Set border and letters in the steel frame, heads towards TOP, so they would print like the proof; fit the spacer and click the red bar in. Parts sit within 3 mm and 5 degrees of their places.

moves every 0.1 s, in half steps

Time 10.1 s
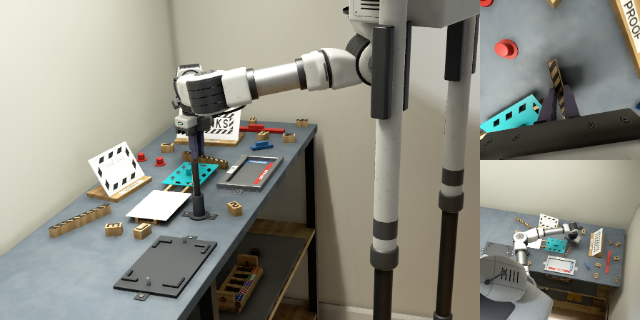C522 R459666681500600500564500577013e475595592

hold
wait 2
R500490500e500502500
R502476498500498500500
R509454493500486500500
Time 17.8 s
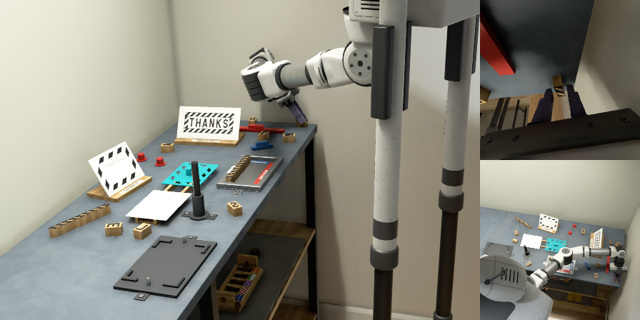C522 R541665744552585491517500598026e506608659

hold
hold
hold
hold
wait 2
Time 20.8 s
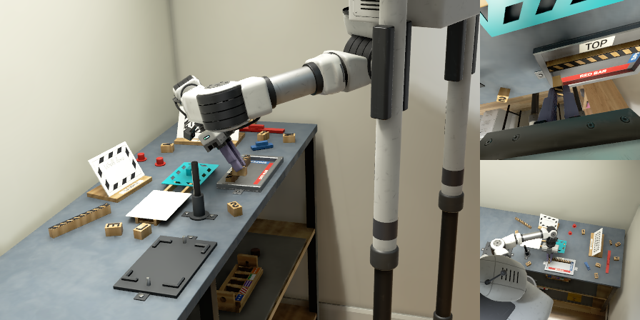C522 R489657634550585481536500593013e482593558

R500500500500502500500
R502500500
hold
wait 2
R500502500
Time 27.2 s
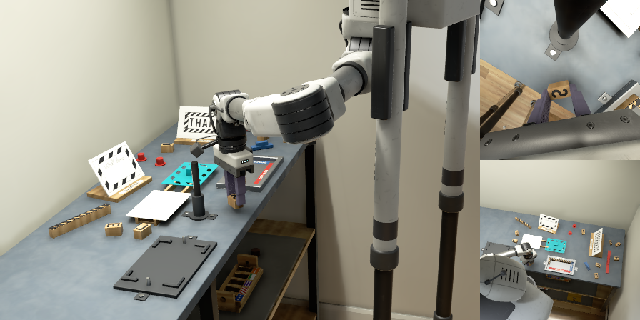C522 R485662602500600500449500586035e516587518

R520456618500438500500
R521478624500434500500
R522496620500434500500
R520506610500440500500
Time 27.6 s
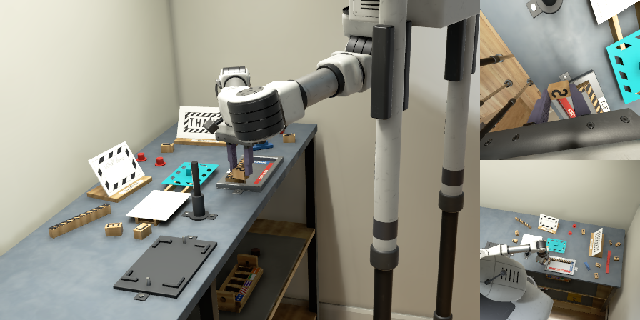C522 R490656627500600499417500555035e495591537

R515514577500458500500
R509518543502476500500e477526542
R503512516502488502500e495520514
hold
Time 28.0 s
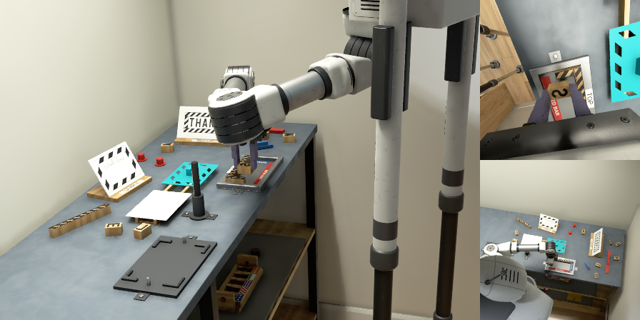C522 R492659638500600500407500536035e488596547

R500500500500500500500
hold
hold
R498504500
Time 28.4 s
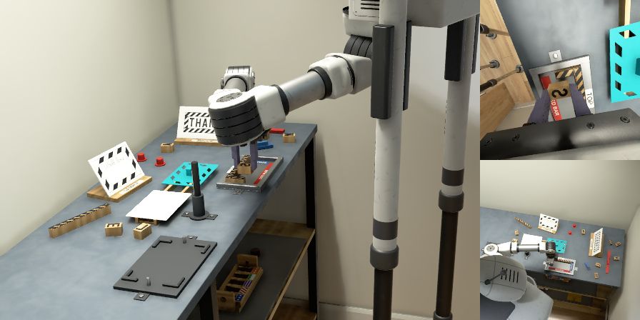C522 R492659638500600500407500536035e488596547

R500506500
R500510500
R500512500
R500512498
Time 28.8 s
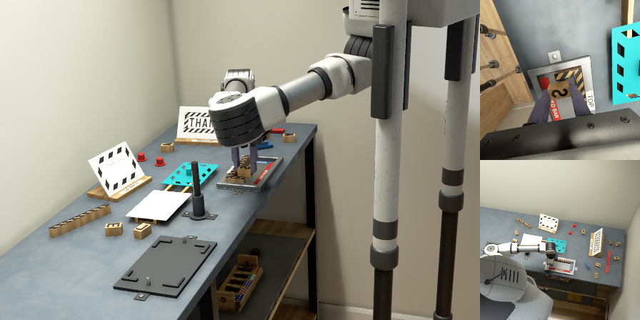C522 R492661638500600500407500536035e488597547

R500512498
R500512498
R500512500
R500512500
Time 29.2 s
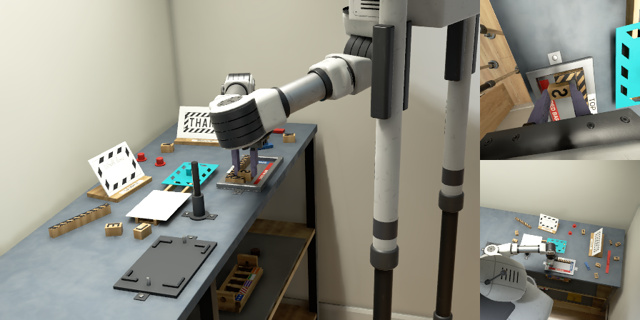C522 R492664638500600500407500536035e489598547

R500510498
R498510496
R498508496
R498506496
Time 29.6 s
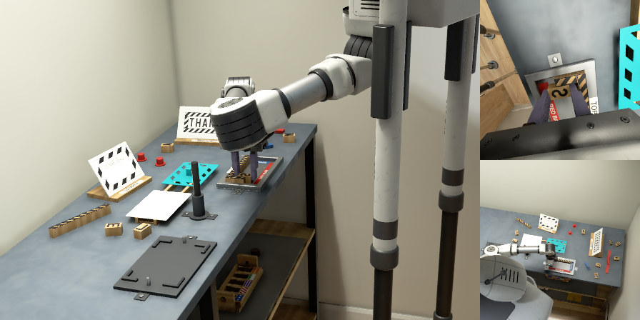C522 R492666637500600500407500536035e489599547

R498504498500500502510
R498504498500500502505
hold
hold
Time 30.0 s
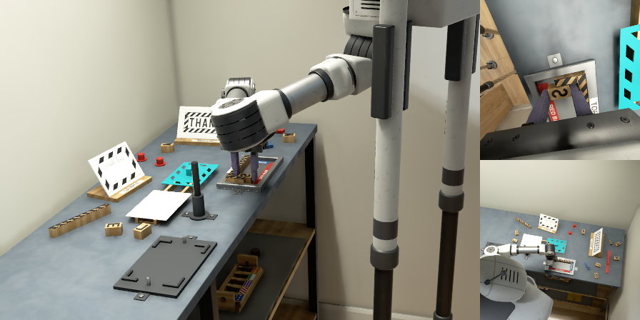C522 R491666637499600500407499536040e490599546

hold
hold
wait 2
R500490500
R500476500
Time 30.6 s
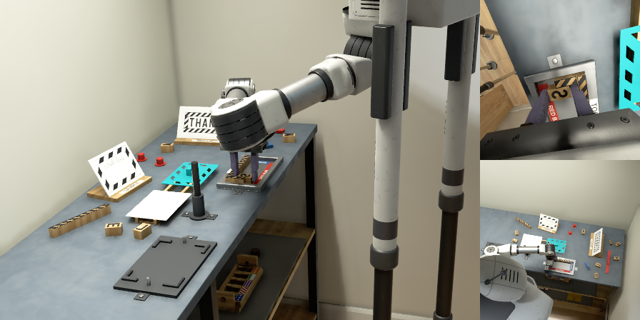C522 R491666637499600500407499536040e489599546

R500450500
R500430500
R498418502e494464500
R500420502e494466502
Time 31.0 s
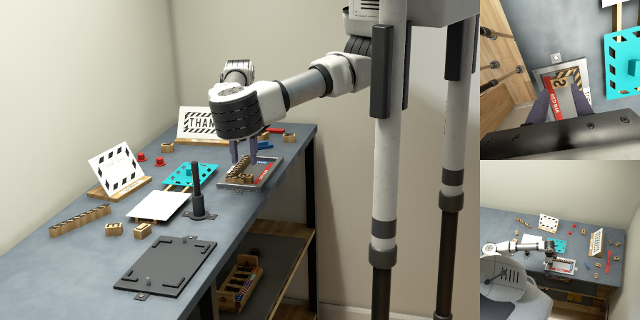C522 R491652637499600500407499536040e488592546

R500440500e496472504
R500464500e498484500
R500484500
hold
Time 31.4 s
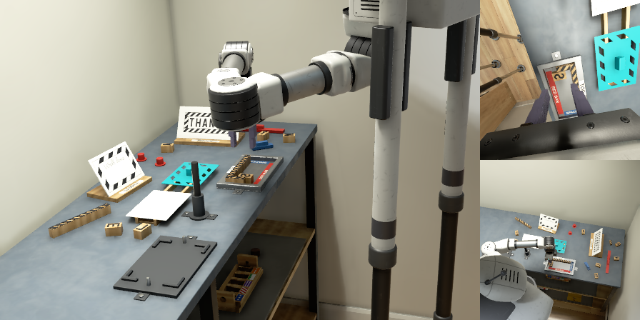C522 R491643637499600500407499536040e488588546

R500500500
hold
B500500499
B504499490
B511497475
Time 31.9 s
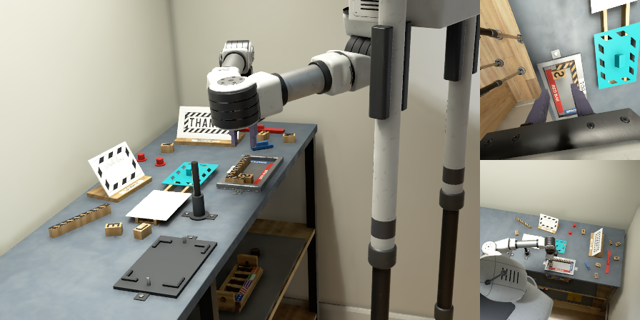C522 R492643639499600500407499538040e488588547

B519495457
B525493444
B528492436
B528492436
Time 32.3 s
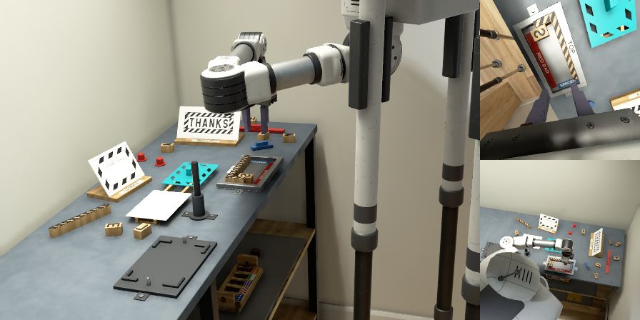C522 R502643667499600500415499552040e483588574

B525493443
B519494456
B511496473
hold
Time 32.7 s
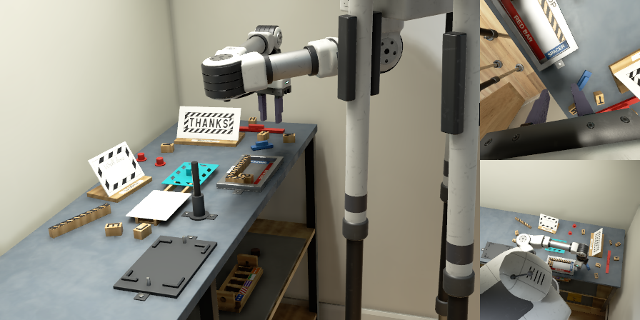C522 R512644684499600500421499562040e483588598

hold
hold
hold
hold
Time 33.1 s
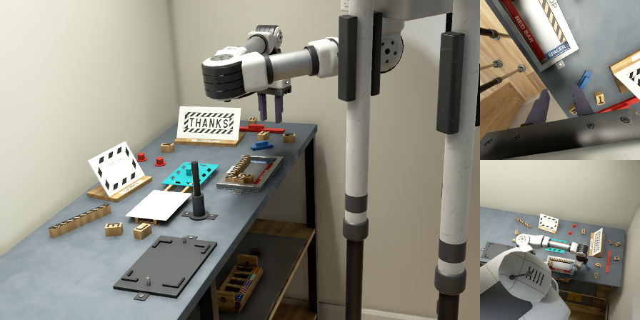C522 R512643684499600500421499561040e483588598

hold
hold
R495490510500502500500
R490478523500506500500
R476470552500512500500
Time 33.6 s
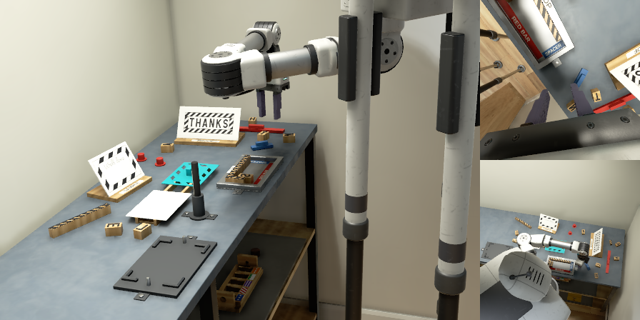C522 R511640687499600500423499564040e482587600

R462470580500518500504
R453480601500522500500
R448492609500524500500
R446500610500524500500
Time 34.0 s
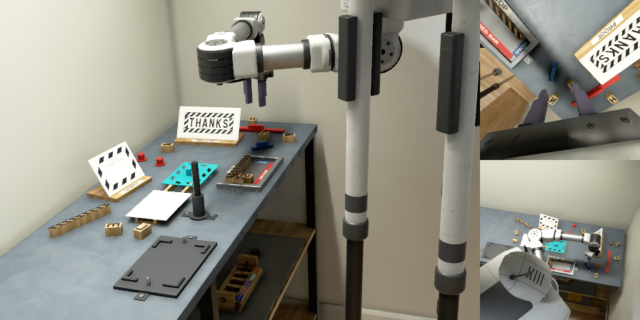C522 R501637708500600500434500575044e479584617

R446502612500526500500
R446502612502526500500e507502601
R448504613502526502500e513504601
R448516613502524502500
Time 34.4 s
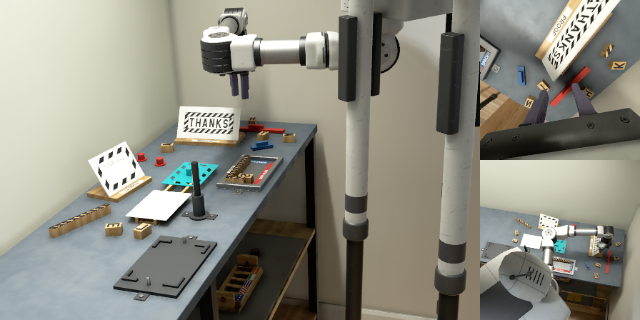C522 R491638731500600500449500586044e481584638

R446530612502524502500
R444556612502526500500
R446576610502526500500
R451582601500522502500
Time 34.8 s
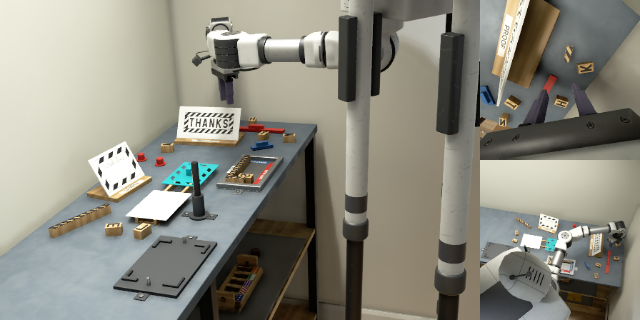C522 R480650754501600500465501594044e488587661

R458576589500520504500
R467560566502516502500
R479540541502510502500
R487520519
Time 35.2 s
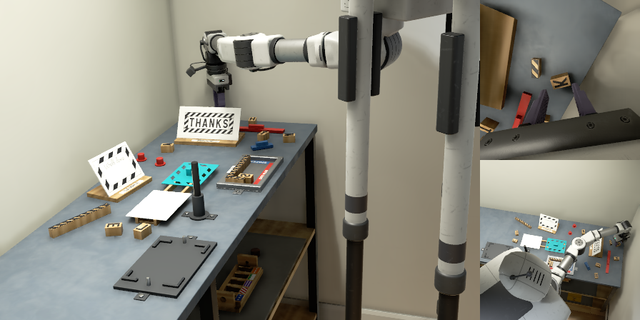C522 R475660766501600500474501596044e500593680

hold
hold
R500502500
hold
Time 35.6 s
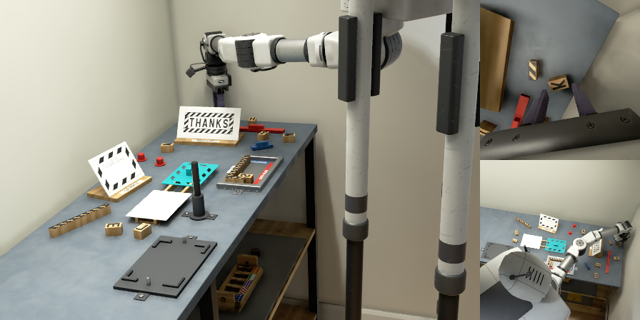C522 R474661767500600500474500596044e502593681

hold
R498508498500498500500
R498518498500494500500
R496526498500492500500
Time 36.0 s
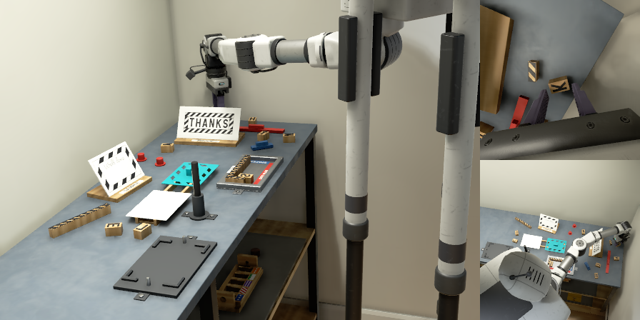C522 R474662766500600500472500596044e502594681

R498526498500494500500
R498520498500496500500
R500514500
hold
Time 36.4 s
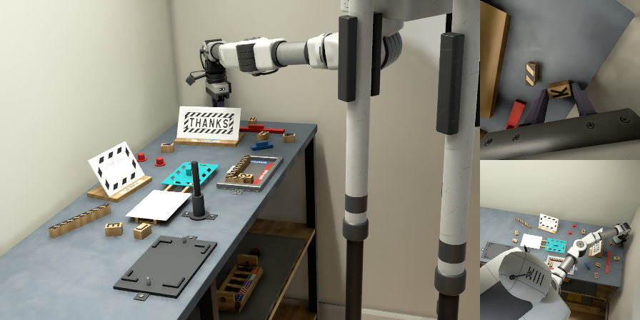C522 R474667766500600500469500595044e502596681

hold
R500498500500500500479
hold
R500500500
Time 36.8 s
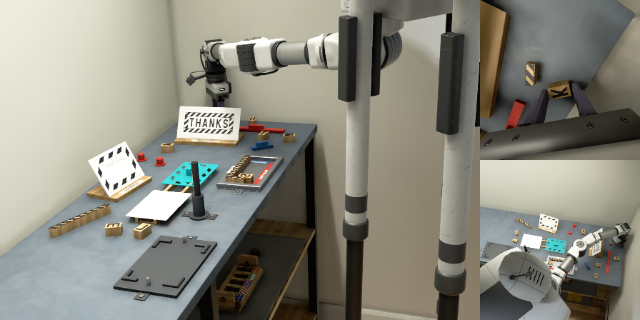C522 R474667766500600500469500595044e502596681

hold
hold
hold
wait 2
R509490493500498500500
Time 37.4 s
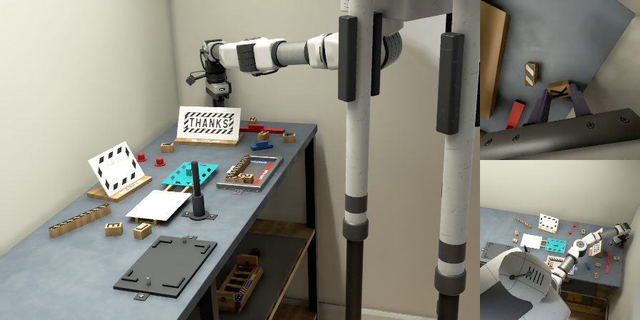C522 R474667766500600500469500595035e502596681

R520476479500496500500
R537460457500490500500
R555448436500486500500
R570456417500482498500
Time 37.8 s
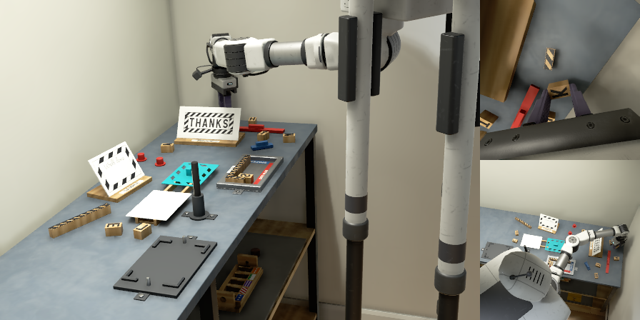C522 R481660758499600500463499593035e493593668

R579472403500478498500e449500396
R582490395498476498500
R578498393498474498500
R568500391498474498500
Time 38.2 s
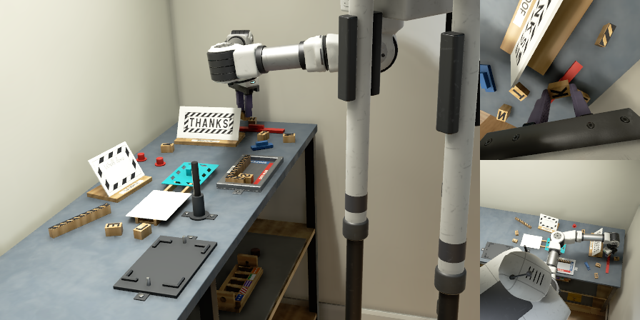C522 R495656740499600501450499587035e483593647

R560502388498476498500
R550500387498476498500
R540500387498476498500e491510399
R526502384498476498500e497508396
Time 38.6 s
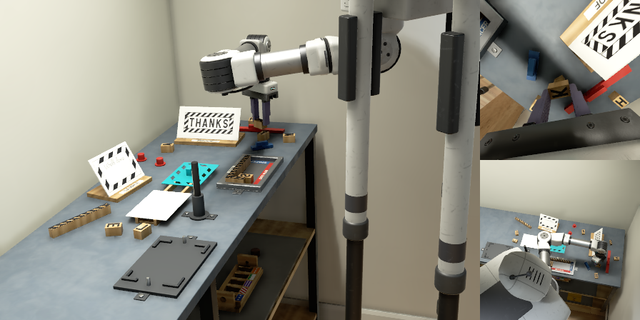C522 R506656717500600501436499577035e480594627

R516502383498476500500e504508390
R504500380498474500500
R495500377498474498500
R485502377500476498500
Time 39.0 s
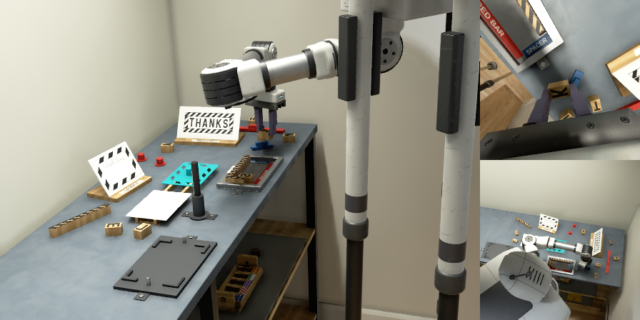C522 R509656693499600500423499564035e482595602

R475502376500476500500
R467500373498476500500e562494360
R459500373498476500500
R457502377498476500500
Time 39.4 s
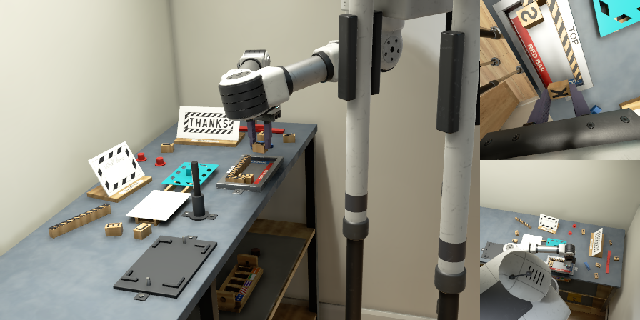C522 R502656664500600501413500548035e495593573

R456506383498478500500
R464510407500482500500
R476516442500488500500
R488516473
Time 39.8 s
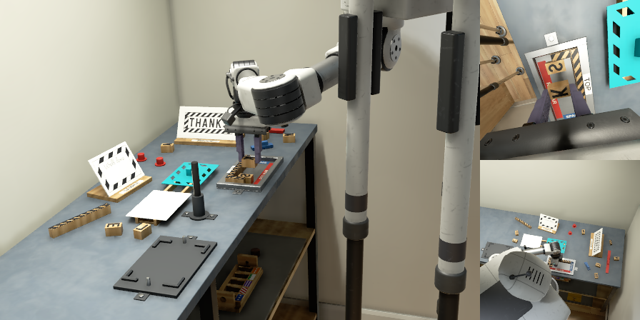C522 R494658644500600501407500537035e510591555

hold
hold
R500500500
hold
R498502500
